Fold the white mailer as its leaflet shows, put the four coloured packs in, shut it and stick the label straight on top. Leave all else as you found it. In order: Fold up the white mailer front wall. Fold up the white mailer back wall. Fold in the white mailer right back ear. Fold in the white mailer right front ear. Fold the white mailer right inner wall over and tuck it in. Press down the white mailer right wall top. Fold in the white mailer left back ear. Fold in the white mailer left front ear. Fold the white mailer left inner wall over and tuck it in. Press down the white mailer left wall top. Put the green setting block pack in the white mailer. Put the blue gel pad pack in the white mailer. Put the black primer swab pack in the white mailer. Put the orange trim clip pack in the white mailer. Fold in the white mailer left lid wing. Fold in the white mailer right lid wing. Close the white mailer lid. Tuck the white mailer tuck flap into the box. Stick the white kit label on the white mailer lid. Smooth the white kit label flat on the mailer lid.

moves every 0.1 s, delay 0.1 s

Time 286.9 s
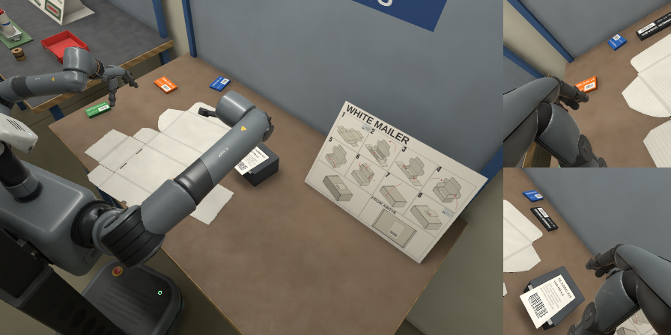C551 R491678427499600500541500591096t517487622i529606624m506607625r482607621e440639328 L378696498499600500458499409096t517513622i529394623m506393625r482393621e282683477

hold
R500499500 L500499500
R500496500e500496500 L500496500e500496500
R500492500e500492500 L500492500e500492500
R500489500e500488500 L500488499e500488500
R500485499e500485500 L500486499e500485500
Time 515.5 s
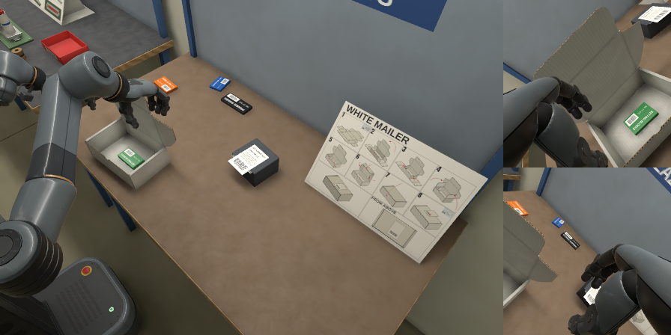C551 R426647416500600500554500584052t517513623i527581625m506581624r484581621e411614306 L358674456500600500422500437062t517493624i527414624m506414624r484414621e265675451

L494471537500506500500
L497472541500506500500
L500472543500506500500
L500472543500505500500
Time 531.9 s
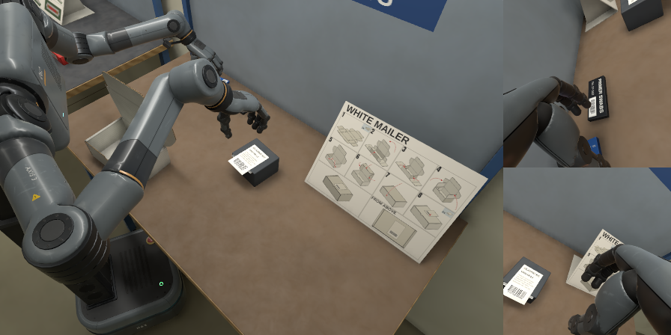C551 R486647405500600500583500556052t517513623i527581625m506581624r484581621e429610309 L446707542500600500406500534078t517501624i528407625m506407625r483406621e344664518

R500499504 L486500511500497500500 B500500489
R500500505500499500500 L487500509500497500500 B500500491
R500500505500499500500 L489500508 B500500493
R500500505 L491500507500498500500 B500500495
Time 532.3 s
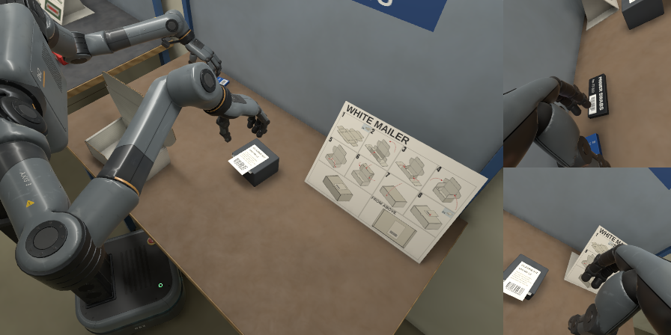C551 R486647403500600500584500555052t517513623i527581625m506581624r484581621e427612308 L444707543500600500406500533078t517501624i528407625m506407625r483406621e342663519

R501500505500499500500 L493500506 B500500497
R501500505 L495500504500499500500
R500500504500499500500 L496500503500499500500
R500500503 L497500502
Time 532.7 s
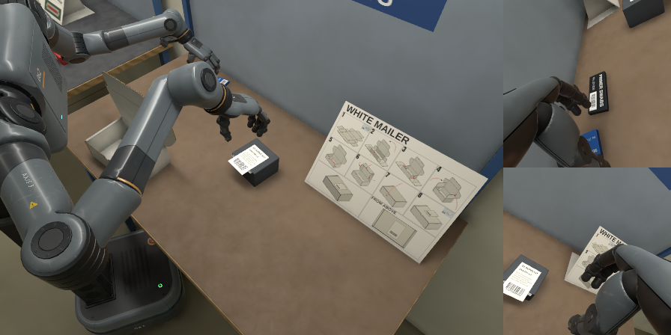C551 R487647404500600500584500555052t517513623i527581625m506581624r484581621e427613308 L443707545500600500405500532078t517501624i528407625m506407625r483406621e341663519

R500500502 L498500501
hold
hold
hold
L509503507500504500500
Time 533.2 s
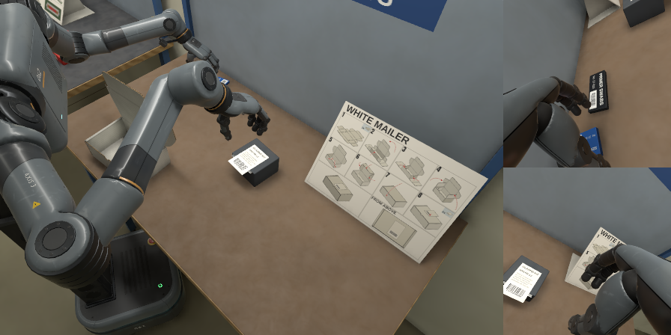C551 R487647404500600500583500555052t517513623i527581625m506581624r484581621e428614309 L442707545500600500405500531078t517501624i528407625m506407625r483406621e340663519

L518505514500508500500
L522506518500509500500
L522506519500509501500
L522506518501509501500
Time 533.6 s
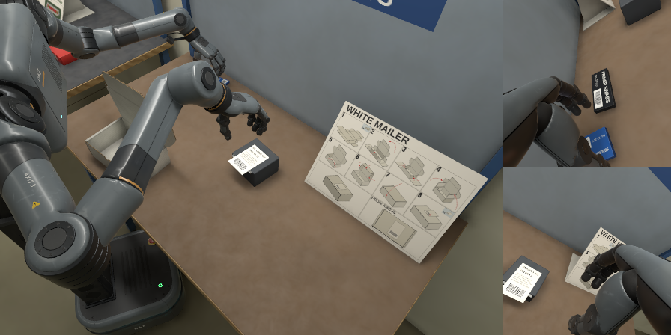C551 R487647404500600500583500555052t517513623i527581625m506581624r484581621e428614309 L449709551500600500409500542078t517501624i528407625m506407625r483406621e349661522

L520504516501508500500
L512502509500505500500
L504500502
L499500500
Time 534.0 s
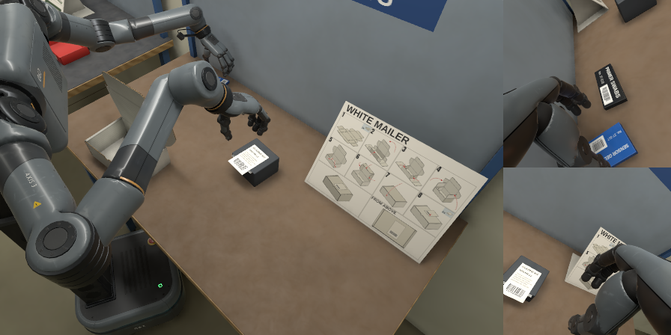C551 R487647404500600500583500555052t517513623i527581625m506581624r484581621e428614309 L456711556499600499414500550078t517501624i528407625m506407625r483406621e364655524

L499500500501500499500
hold
L500500500
hold
hold
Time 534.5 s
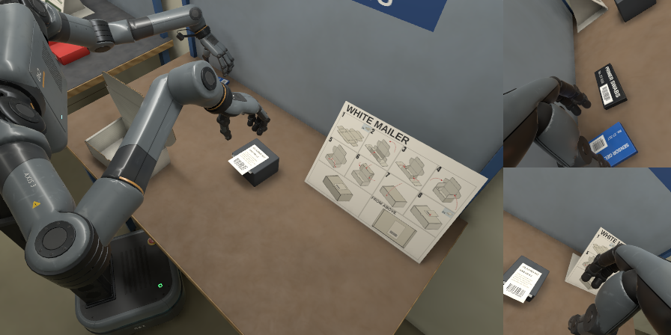C551 R487647404500600500583500555052t517513623i527581625m506581624r484581621e428614309 L456711556500600500414500550078t517501624i528407625m506407625r483406621e363655524

hold
L500499499
hold
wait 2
L500516501498500500500
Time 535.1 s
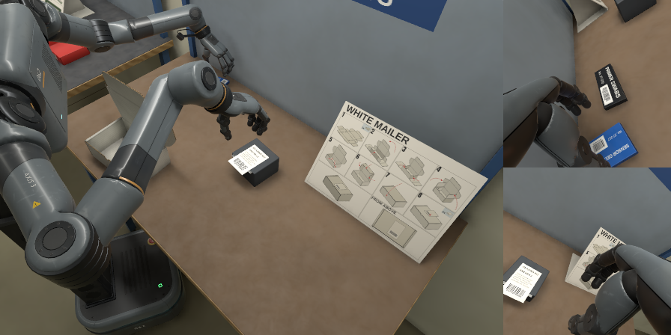C551 R487647404500600500583500555052t517513623i527581625m506581624r484581621e428614309 L456711556500600500414500550078t517501624i528407625m506407625r483406621e363655524

L500531502497500500500
L500534501
L500527501499499499500
L500522501
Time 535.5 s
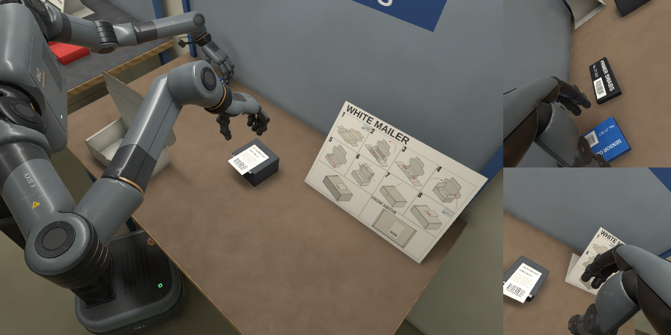C551 R487647404500600500583500555052t517513623i527581625m506581624r484581621e428614309 L456721556500600497414502550078t517501624i528407625m506407625r483406621e368656522

L499518501
L500515500
L500514500
L500509500
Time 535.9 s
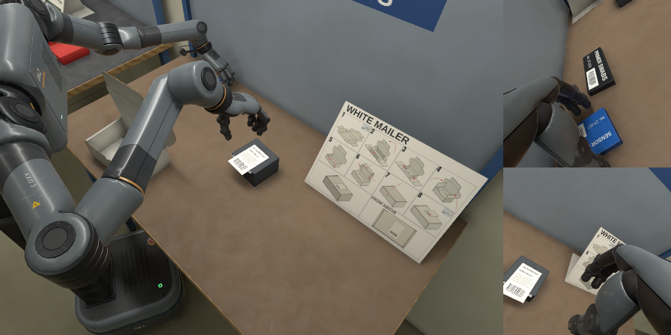C551 R486647404500600500583500555052t517513623i527581625m506581624r484581621e428614309 L456729556501600496413503550078t517501624i528407625m506407625r483406621e372656520

Lt500499500m500499500
Lt499497500m500500499
Lt500493501i500503500m500502500
L499504500t500490501i500504500m500503500r500506500
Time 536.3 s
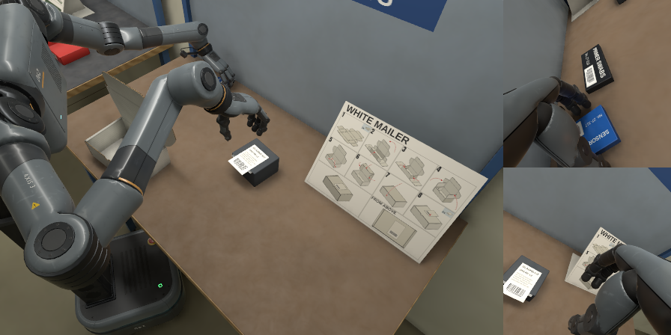C551 R486647404500600500583500555052t517513623i527581625m506581624r484581621e428614309 L456731556501600497413502550079t517502624i528407625m506407624r483406621e373655519

Li500504500m500503500
Lt500490501i500503500m500503500
L501504499m500503500r500503500
Lt500490500i500502500m500503500
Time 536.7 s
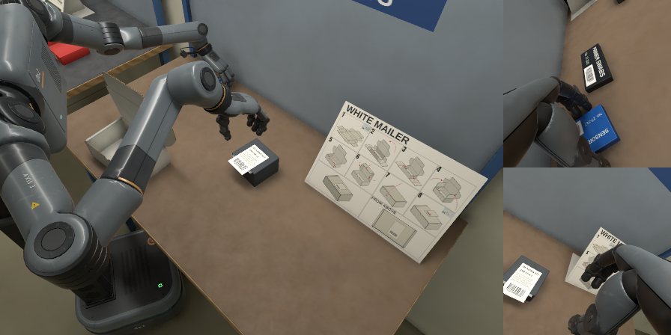C551 R486647404500600500583500555052t517513623i527581625m506581624r484581621e428614309 L456730557501600497413502550072t517499624i527412625m506409624r484412621e373655519

Lr500502500
R501500500 Lt500491500i500502500m500502500r500502500
Lt500491500i500503500m500503500r500503500
L500503499t500490500i500503500m500503500r500503500
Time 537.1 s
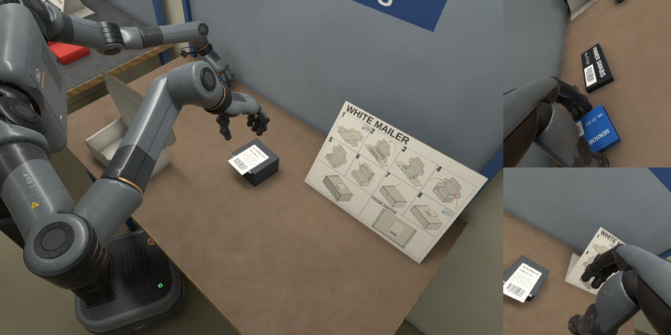C551 R486647404500600500583500555052t517513623i527581625m506581624r484581621e428614309 L456730557500600497413502550067t517496624i527414625m506412624r484415621e373655519

L500502499i500503500m500503500r500503500
Lt500491500i500504500m500504500r500503500
Lt501491500i500504500m500504500r500504500
Li500504500m500504500r500504500
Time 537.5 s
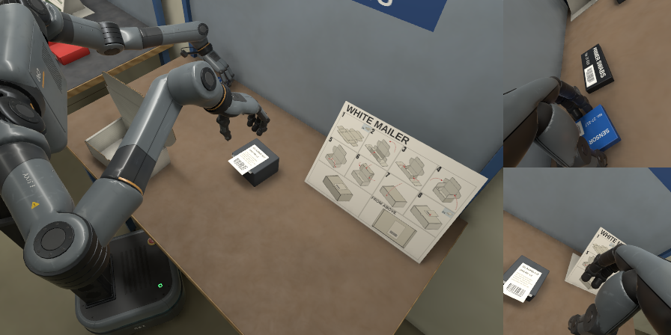C551 R486647404500600500583500555052t517513623i527581625m506581624r484581621e428614309 L456730557500600497413502550057t517491624i527418625m506417624r484418621e373655519

Lt500491500i500504500m500503500r500501500
R501500502 L499502500t500490499m500503500r500501500
Li500504499
Lt501490499m500503500
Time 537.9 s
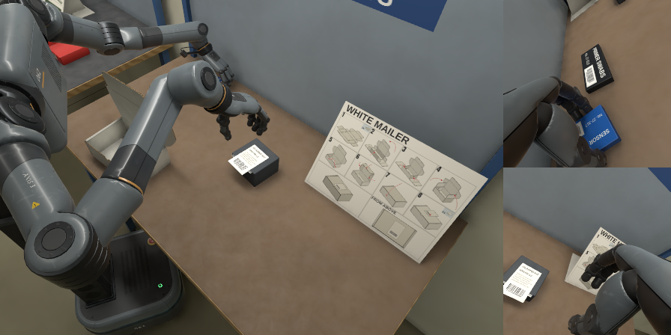C551 R486647404500600500583500555052t517513623i527581625m506581624r484581621e428614309 L456730557501600497413502550054t517490624i527419625m506419624r484419621e373655519

R500501500 Lt501489499i500505499m500504499
L500501499m500504500
L500497499
L500493499
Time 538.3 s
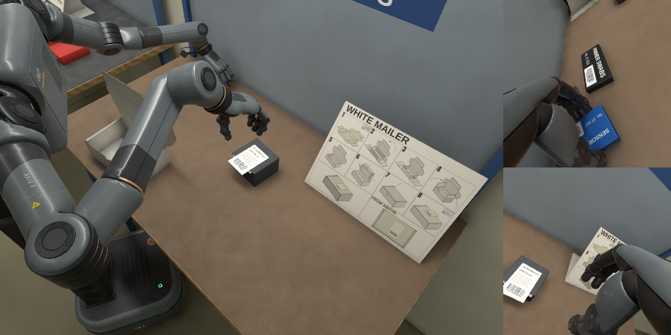C551 R486647404500600500583500555052t517513623i527581625m506581624r484581621e428614309 L456730556501600497413502550054t517490623i527420624m506419625r484419621e373655519

L498488498
L495486495
L492485492
L491486490
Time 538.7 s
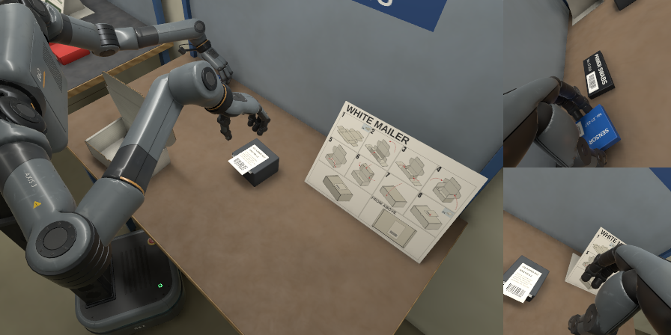C551 R487647404500600500583500555052t517513623i527581625m506581624r484581621e428614309 L455726556501600497413502550053t517489623i527420624m506419625r484419621e368657520

L494491493499500500500
hold
L500500500
hold
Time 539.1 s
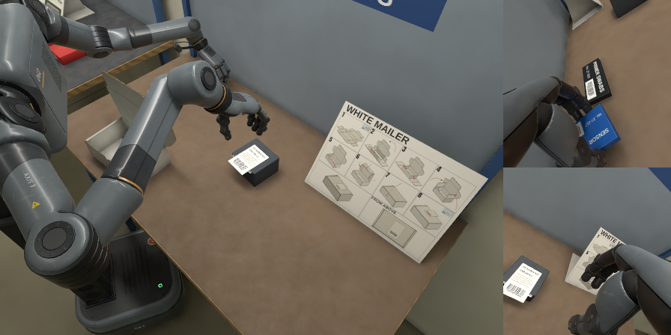C551 R486647404500600500583500555052t517513623i527581625m506581624r484581621e428614309 L453722553501600497413503550053t517489623i527420624m506419625r484419621e362659521

L499498499
L493489493
L487478487
L485473483
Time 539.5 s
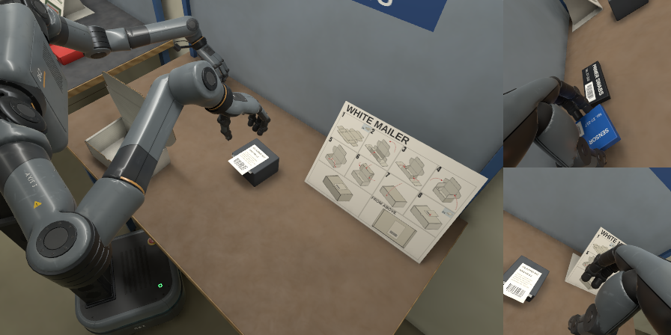C551 R487647404500600500583500555052t517513623i527581625m506581624r484581621e428614309 L451719551501600497413502550053t517489623i527420624m506419625r484419621e359660521

L485472482499499500500
L489470480499497500500
L493467478500496500500
L499464475500493500500
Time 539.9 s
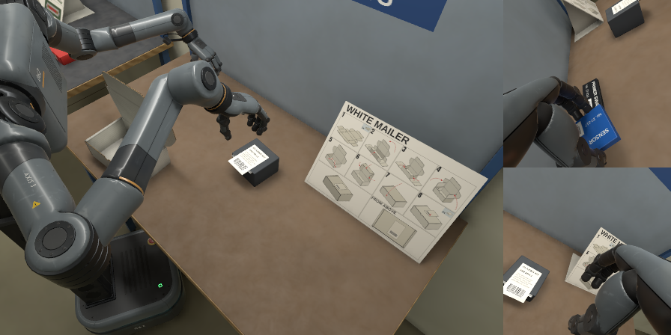C551 R486647404500600500583500555052t517513623i527581625m506581624r484581621e428614309 L445706543501600497412502547053t517489623i527420624m506419625r484419621e347661521

R500500499 L503460472500490500500
L505458470500489501500
L505457469500488501500
L505458470500488500500
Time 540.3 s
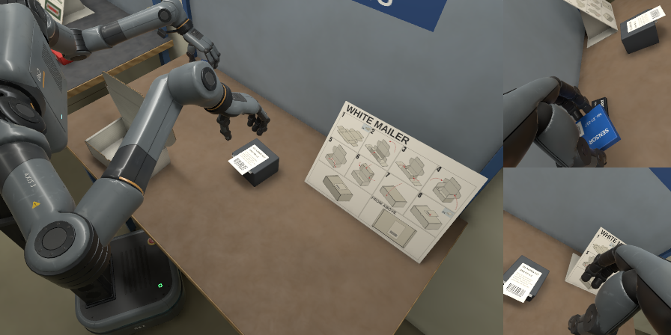C551 R486647404500600500583500555052t517513623i527581625m506581624r484581621e428614309 L447689531501600498406501534053t517489623i527420624m506419625r484419621e342662521

R500500501 L505457470500488500500
L506457470500488501500
L506457469500488501500
L506457469500488500500
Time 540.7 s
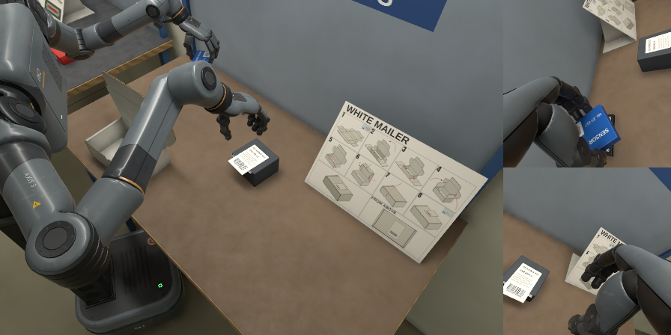C551 R486647404500600500583500555052t517513623i527581625m506581624r484581621e428614309 L449671518500600499401500516053t517489623i527420624m506419625r484419621e344661521

L506457470500488500500
L505457470500488501500
L505460471500489501500
L503474482500493500500
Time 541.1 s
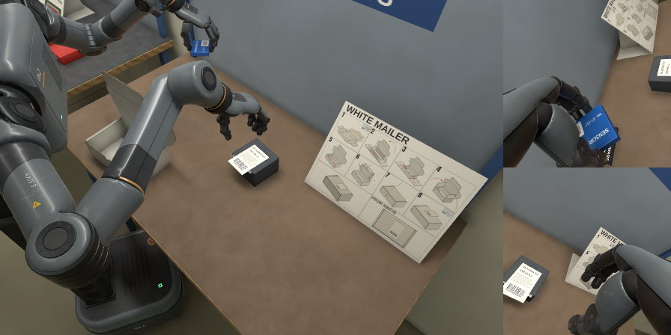C551 R486647404500600500583500555052t517513623i527581625m506581624r484581621e428614309 L451652506500600500400500497053t517489623i527420624m506419625r484419621e356658523

L501491494
L500499500
hold
hold
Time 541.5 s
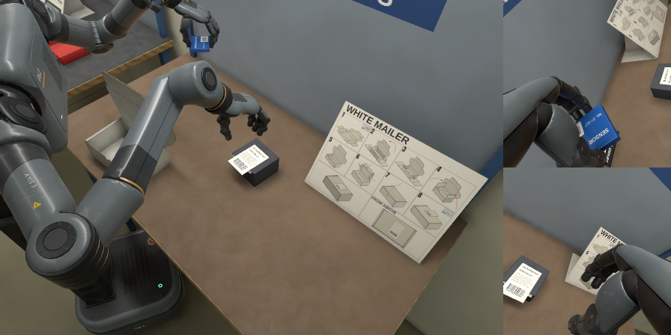C551 R487647404500600500583500555052t517513623i527581625m506581624r484581621e428614309 L452648502500600500400500493053t517489623i527420624m506419625r484419621e362656523

B500500507
B500500521
L499500501 B500500538
R499499503 B500500552
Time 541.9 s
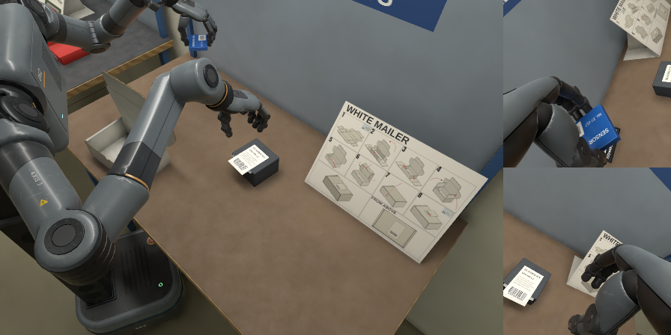C551 R487647409500600500581500558052t517513623i527581625m506581624r484581621e430614311 L449648506500600500401500490053t517489623i527420624m506419625r484419621e359656524

R499499504 B500500562
L499500503500499500500 B500500569
L499500501 B500500573
R500500500 B500500575
